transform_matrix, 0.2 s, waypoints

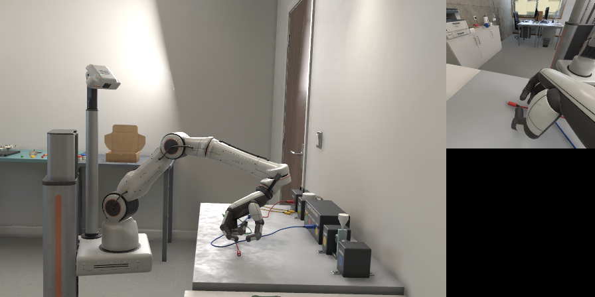R 449 -459 34, -11 -53 -84, -97 25 -3, 9, tips 25 45 154, 25 89 156, 9 61 105, -14 57 94, -30 55 85. Base. Camera 13 -1872 507, 24 96 -11, 97 -24 3
matrix: -0.224 -0.969 -0.109 0.449 -0.813 0.247 -0.527 -0.459 0.537 -0.030 -0.843 0.034; gripper: 0.009; thumb: 0.025 0.045 0.154; index: 0.025 0.089 0.156; middle: 0.009 0.061 0.105; ring: -0.014 0.057 0.094; little: -0.030 0.055 0.085
base: 0.000 0.000 0.000

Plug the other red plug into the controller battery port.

matrix: -0.231 -0.966 -0.114 0.448 -0.811 0.256 -0.526 -0.461 0.537 -0.028 -0.843 0.026; middle: 0.009 0.062 0.105
